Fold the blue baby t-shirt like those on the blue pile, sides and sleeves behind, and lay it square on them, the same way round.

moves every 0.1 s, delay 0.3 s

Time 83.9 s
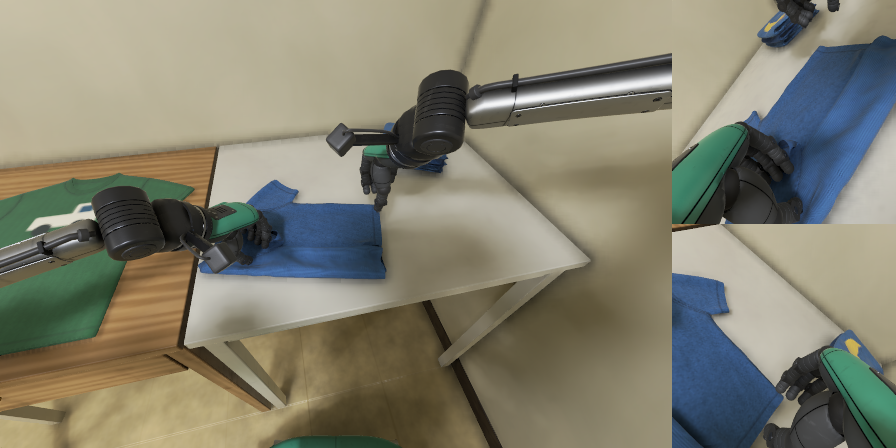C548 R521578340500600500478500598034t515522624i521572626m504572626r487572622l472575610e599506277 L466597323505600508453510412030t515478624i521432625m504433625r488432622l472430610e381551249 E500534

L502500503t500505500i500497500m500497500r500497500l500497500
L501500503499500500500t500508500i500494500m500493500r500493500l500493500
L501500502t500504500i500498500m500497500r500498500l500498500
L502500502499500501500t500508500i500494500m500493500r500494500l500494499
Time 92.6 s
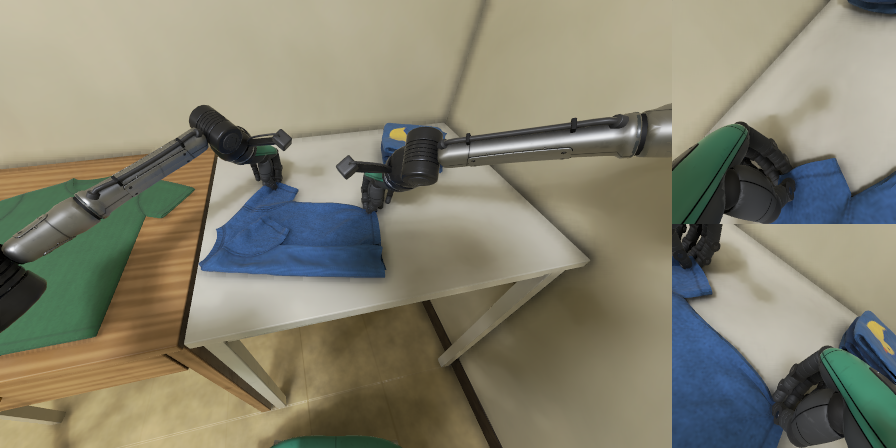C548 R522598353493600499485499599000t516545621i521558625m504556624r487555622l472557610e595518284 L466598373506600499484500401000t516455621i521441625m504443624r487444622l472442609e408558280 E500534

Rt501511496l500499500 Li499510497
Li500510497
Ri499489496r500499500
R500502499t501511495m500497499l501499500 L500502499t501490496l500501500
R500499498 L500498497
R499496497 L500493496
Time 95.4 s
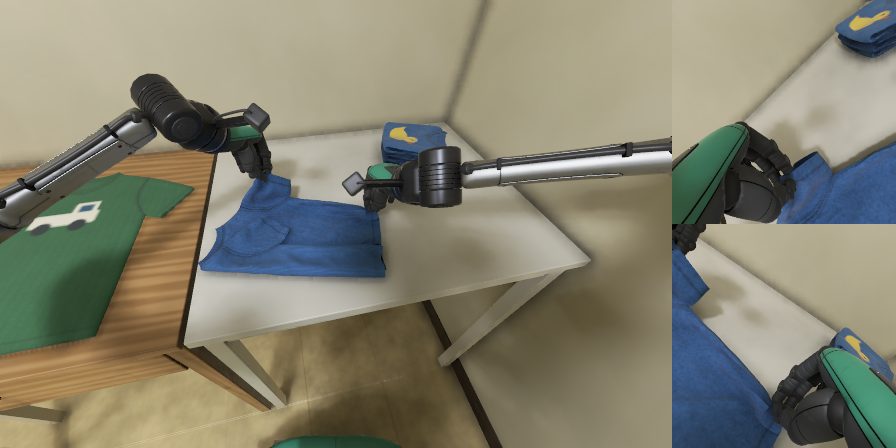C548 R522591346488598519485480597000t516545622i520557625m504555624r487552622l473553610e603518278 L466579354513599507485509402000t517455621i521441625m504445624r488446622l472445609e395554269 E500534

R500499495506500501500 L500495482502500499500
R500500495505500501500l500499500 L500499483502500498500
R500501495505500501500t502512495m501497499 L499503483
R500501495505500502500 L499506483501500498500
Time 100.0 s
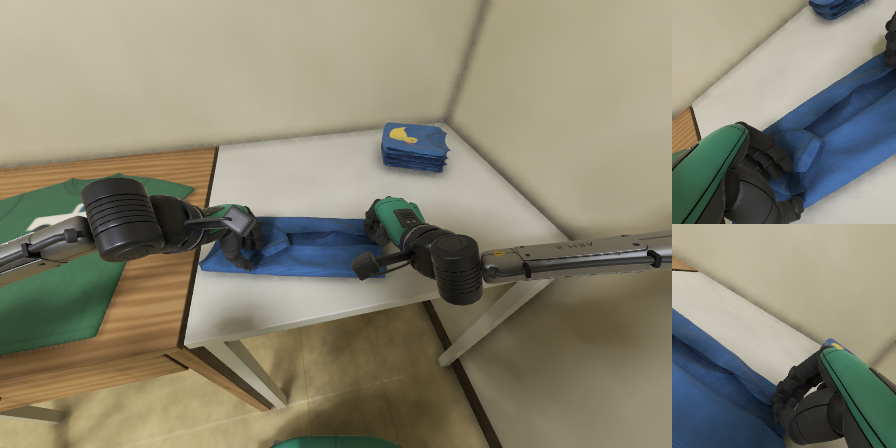C548 R521595333480589540487457589000t516545622i522555625m504554624r487551622l473552610e611530273 L466592317514599496491497400028t515475625i521431625m504432626r487431621l472429609e383553252 E500534

R500500500 L503502494495498502500
L502501494496498502500
L501496496497499501500
L500490498
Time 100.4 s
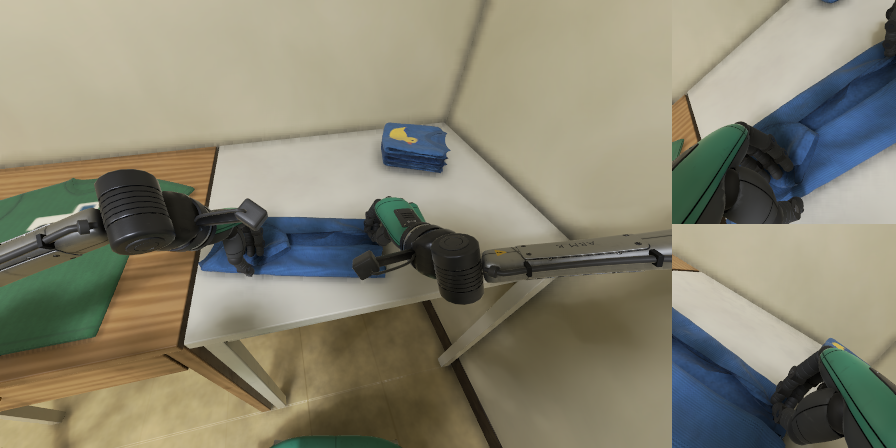C548 R521595332480590540486457589000t516545622i522555625m504554624r487551622l473552610e611530273 L467593314511599489495490401028t515475625i521431625m504432626r487431621l472429609e385555255 E500534

L499487499
L498486499t500496500i500503500m500504500r500502500l500503500
L495485505500505501500t500496499i500501499m500501499r500506500l500506500
L492485511500510501500t500489498i499505499m500503499r500506500l500506500
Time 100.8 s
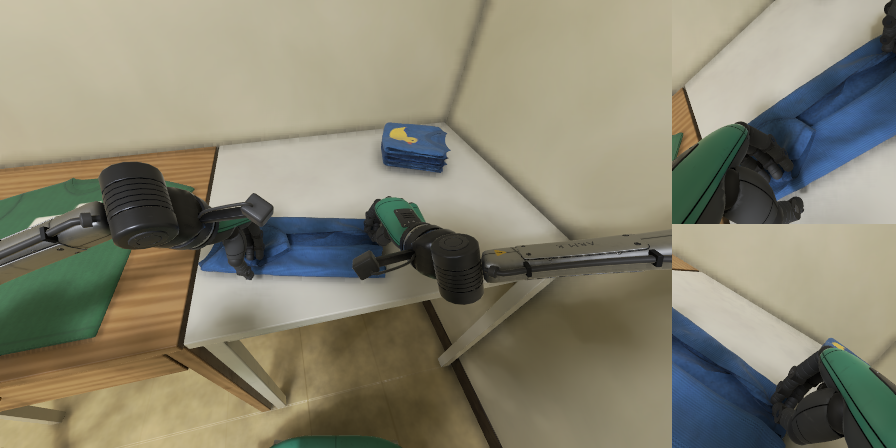C548 R521595333480590540486457589000t516545622i522555625m504554624r487551622l473552610e611530273 L467591312510598486496486401028t515475625i521431625m504432626r487431621l472429609e385555256 E500534

L490485515500512501500t500498500i499500500m500501500r500501500l500501500
L490484515501512501500t500493499i500503500m500503500r500499500
L490484514501512501500t501489497i500506499m500504499
L491485514500512501500t500502500i500499500m501500500
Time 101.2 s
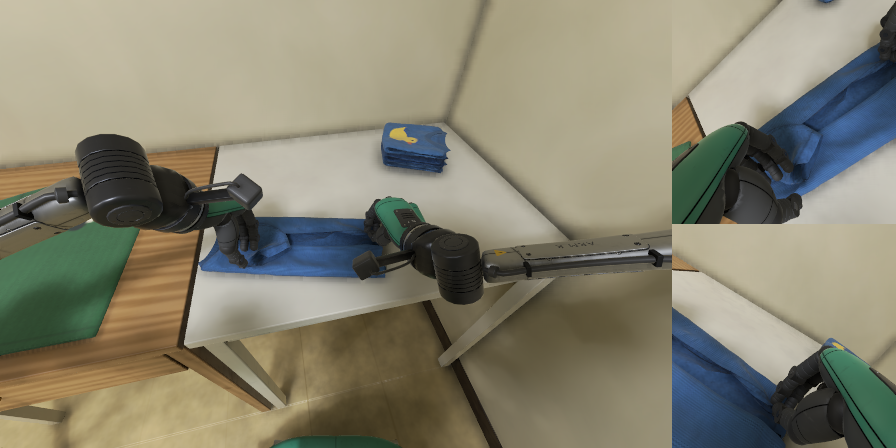C548 R521595333480590540486457589000t516545622i522555625m504554624r487551622l473552610e611530273 L464585315508599485487486402018t515468624i521435625m504435625r487437621l472435609e384552256 E500534

L490485514500512501500t499507502i500499501m500499501
L491485514500512501500t499509502m500498501
L494490509
L498496503500503500500
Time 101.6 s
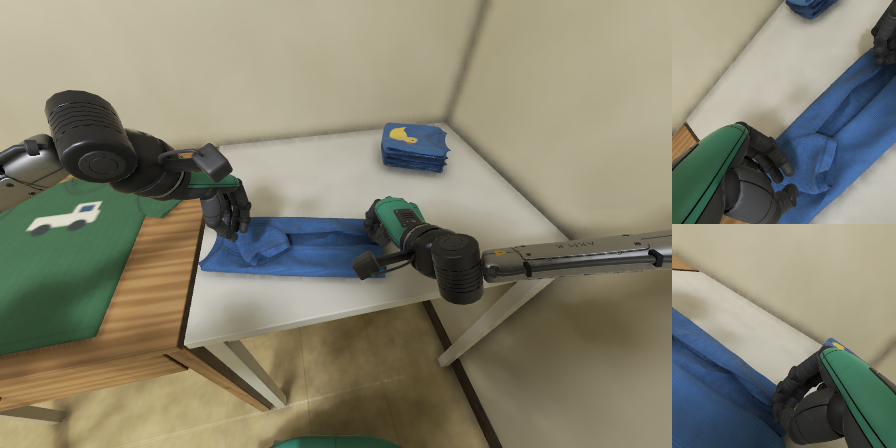C548 R521595333480590540486457589000t516545622i522555625m504554624r487551622l473552610e611530273 L460579321503599484471486405012t516464623i521437625m504437625r487435621l472433610e384550257 E500534

hold
L500500499
hold
hold
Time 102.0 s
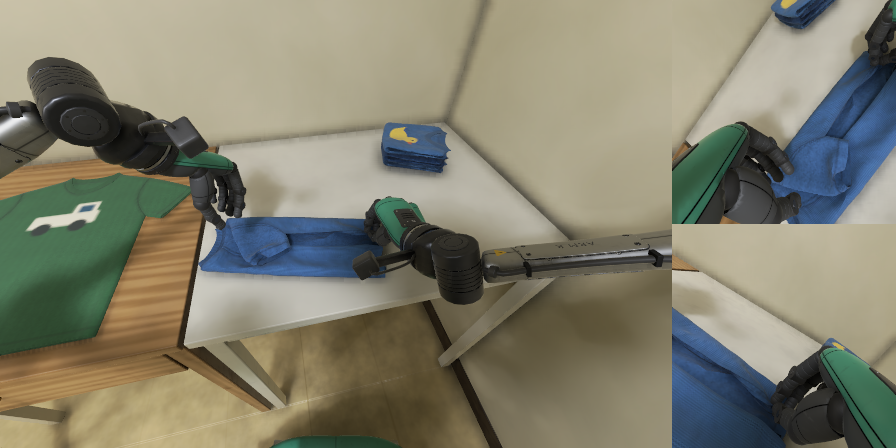C548 R521595333480590540486457589000t516545622i522555625m504554624r487551622l473552610e611530273 L458576324501599484462486408019t515470624i521436626m504436625r487435621l472433610e385549258 E500534

R500499500495502498500t501510496i499491497m500498499r500501500l500501500e494490505
R499497499489503496500t500501499i499498498m500502500r500505500l499505500
R499496499486504495500t500490502i499505500m500507501r500511500l499510500
R499497499486504495500t499487502i499507500m500508501r500511500l500507500
R499497499487504495500t500487503i500507501l500506500
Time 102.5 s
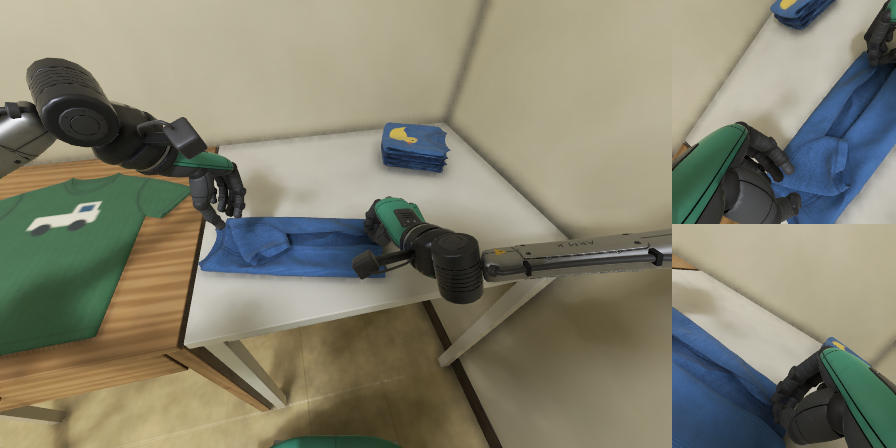C548 R521595332482592536487462591000t516545622i522555625m504554624r487551622l473553610e609527274 L458576324501599484462486408019t515470624i521436626m504436625r487435621l472433610e385549258 E500534

R499497499487504495500t500494501i500503500m500502500r500502500l500504500
R499498500485503495500t500493500i500506500m500505500r500506500l500508500
R499499501483503496500m500505500e485485508
R499500501482503496500
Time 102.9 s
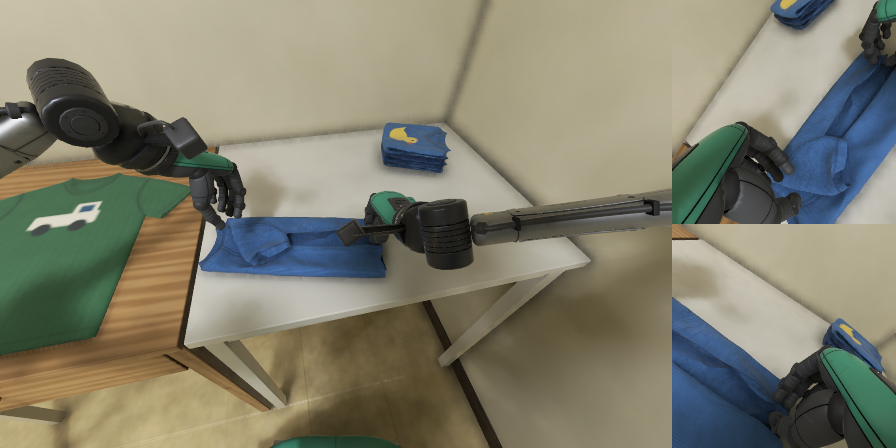C548 R521594331491598516491483598016t515531625i521562625m504562625r487562622l472563610e605521277 L458576324501599484462486408019t515470624i521436626m504436625r487435621l472433610e385549258 E500534

R499500500482503496500
R499499500482503496500
R498500500484503496500
R498502500490502497500
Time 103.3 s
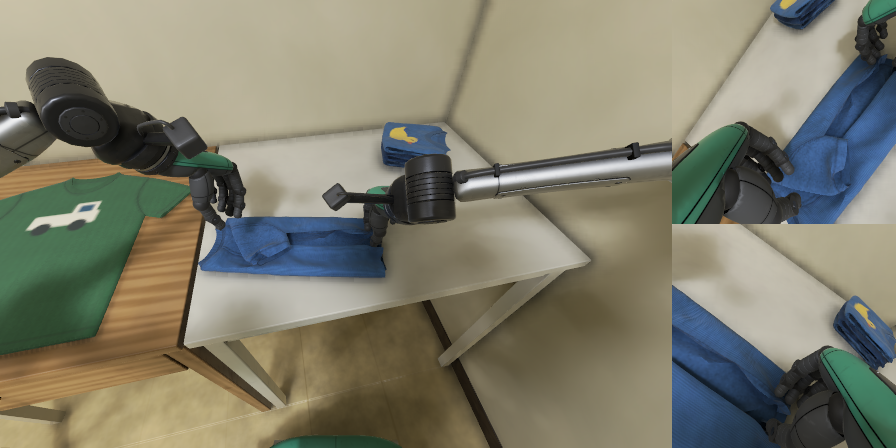C548 R521594331496600494495505600025t515527624i521567625m504567625r487568622l472569610e599516281 L458576324501599484462486408019t515470624i521436626m504436625r487435621l472433610e385549258 E500534

R499503499
R499503499499500500500
R499503499
hold
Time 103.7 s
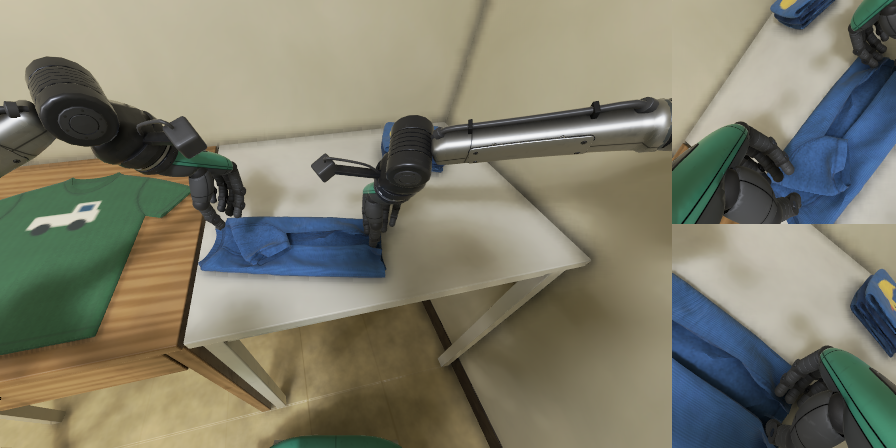C548 R521594330500597476499524597025t515527624i521567625m504567625r487568622l472569610e595516283 L458575324501599484462486408019t515470624i521436626m504436625r487435621l472433610e385549258 E500534

R500501500
hold
hold
hold
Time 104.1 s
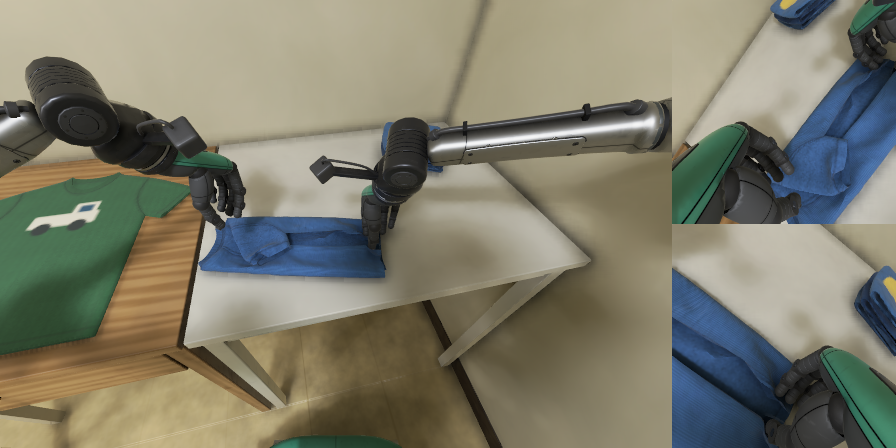C548 R520595330500597476499524597025t515527624i521567625m504567625r487568622l472569610e595517284 L458575324501599484462486408019t515470624i521436626m504436625r487435621l472433610e385549258 E500534

R500493499501496500500t500497500i501504500m500504500r500503500l500504500
R500486499502493500500t500496500i501505500m500506500r500504500l500505500e504491495
R500482499503491500500m500505500
R500483498503491501500i500501500m500501500
R501489498502487501500
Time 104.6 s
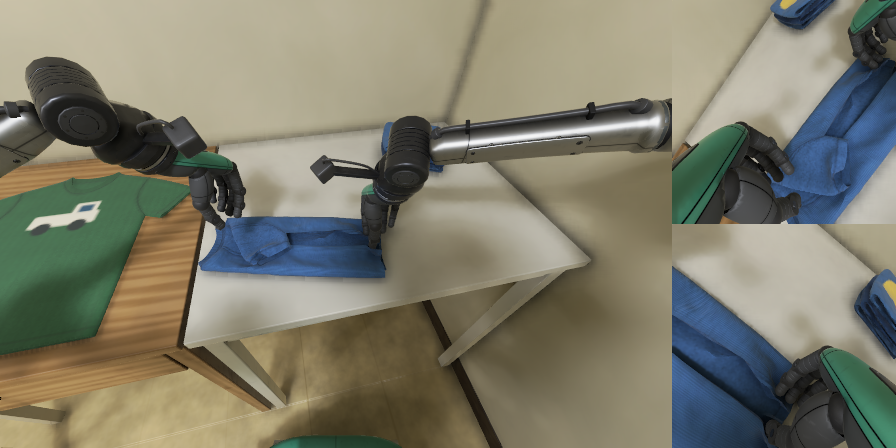C548 R520593330501597477494523597031t515524624i521570625m504570625r487570622l472572610e596515283 L458576324501599484462486408019t515470624i521436626m504436625r487435621l472433610e385549258 E500534

R502494500502483502500
R502498500502481503500
R502499499502480503500
R502498498502480503500
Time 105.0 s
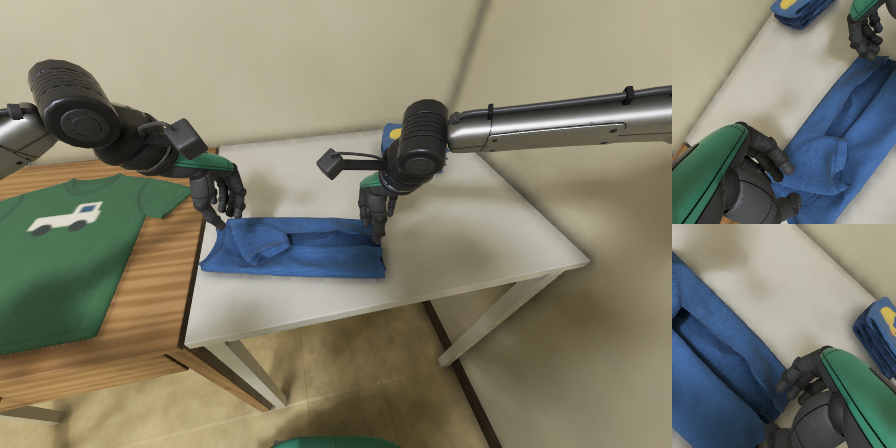C548 R521588330504598481476519595033t515523624i521571625m504571625r487572622l472574610e600515280 L458576324501599484462486408019t515470624i521436626m504436625r487435621l472433610e385549258 E500534

R502498498502481503500
R502498499502481503500e509502493
R503498499502481502500 Le499497500
R503498499502481502500
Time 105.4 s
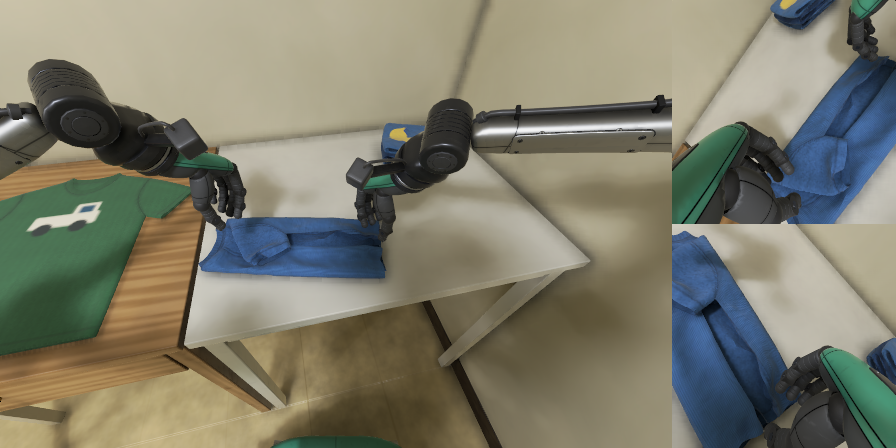C548 R521588329505599486447515583033t515523624i521571625m504571625r487572622l472574610e605518277 L458576324501599484462486408019t515470624i521436626m504436625r487435621l472433610e385549258 E500534

R502499498502480503500
R502499498502480503500
R502498499502480503500
R502498500502481503500
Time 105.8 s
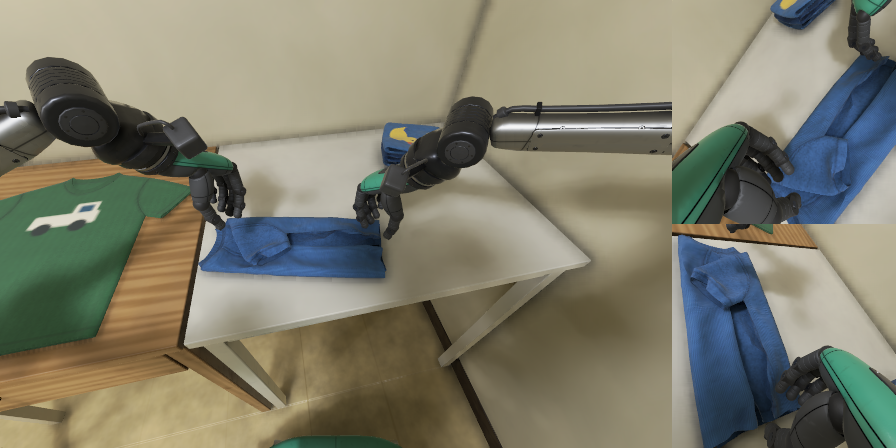C548 R522587329505599490428511568033t515523624i521571625m504571625r487572622l472574610e608519274 L458576324501599484462486408019t515470624i521436626m504436625r487435621l472433610e384548258 E500534

R502499499502481503500
R503498499502480502500
R503499498502480502500
R503499499502480503500
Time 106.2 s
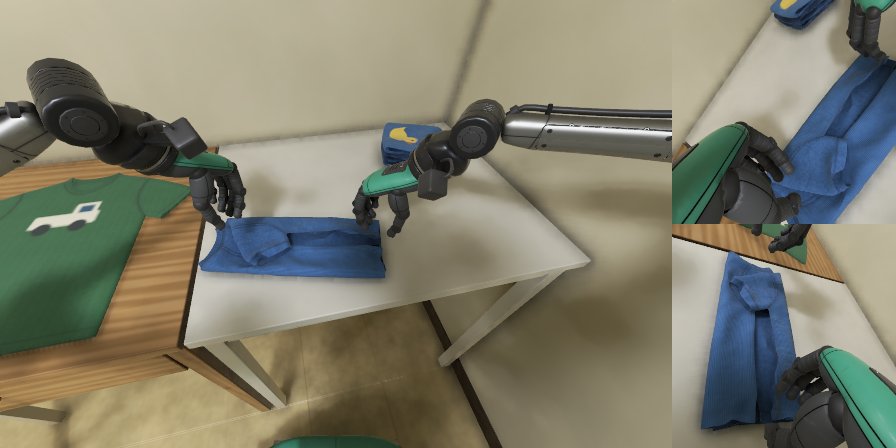C548 R523587329504600494411506546033t515523624i521571625m504571625r487572622l472574610e610524273 L458576324501599484462486408019t515470624i521436626m504436625r487435621l472433610e384548258 E500534

R502499499502480503500e499506502
R502498499502481503500
R502498499502482502500
R501499499502488501500
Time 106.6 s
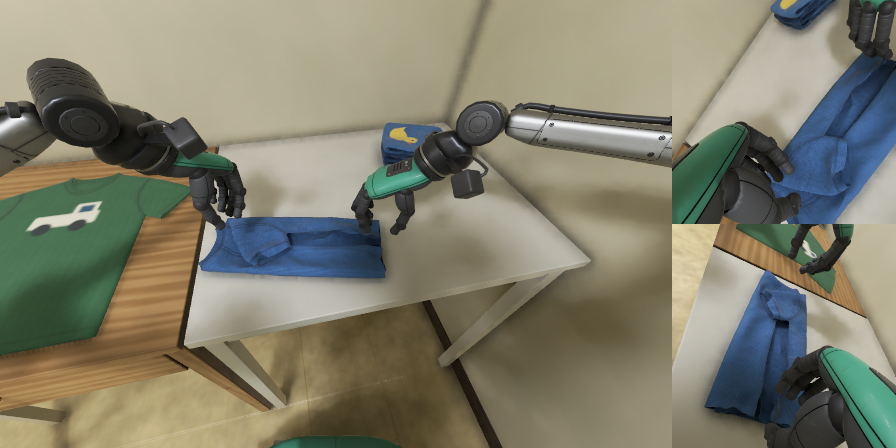C548 R524586329502600498402502519033t515523624i521571625m504571625r487572622l472574610e610527274 L458576324501599484462486408019t515470624i521436626m504436625r487435621l472433610e384548258 E500534

hold
R500499500
hold
R500500500500500501500t500502500i500498500m500498500r500498500l500498500 L499498500501501500500t500503500i500498500m500498500r500497500l500497500
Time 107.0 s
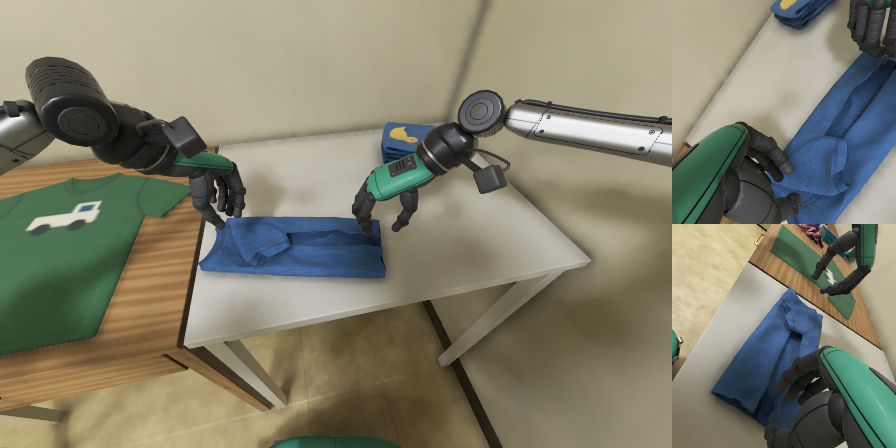C548 R525586328500600500400500502033t515523624i521571625m504571625r487572622l472574610e609529275 L458575324501599484462486408019t515470624i521436626m504436625r487435621l472433610e384548258 E500534

R500504498500500503500t501505500m500499500 L491491500503505500500t500505500i500495500m500495500r500495500l500495500
R501507497500501505500t500501500m500498500 L483482500505509500500
R500509496500501507500t501505499i499497499 L478477499507511499500
R500509496500500508500t500498500i499500500 L478476500508512499500
R500510496499500507500 L478476500507512500500
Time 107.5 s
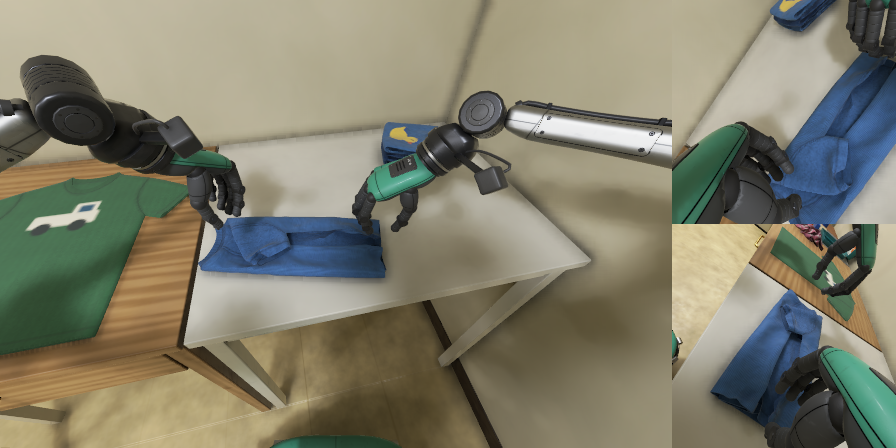C548 R525587328497600500400497502029t515526624i521570625m504570625r487570622l472572610e610530273 L456573324501599487458489410026t515474624i521433626m504433625r487432621l472430610e382546254 E500534

R500509497500500507500i500501501 L478477500506512500500
R500508498 L477481501504512499500
R500507498500500502500 L475485502502512499500
R500506499 L474487502500512500500
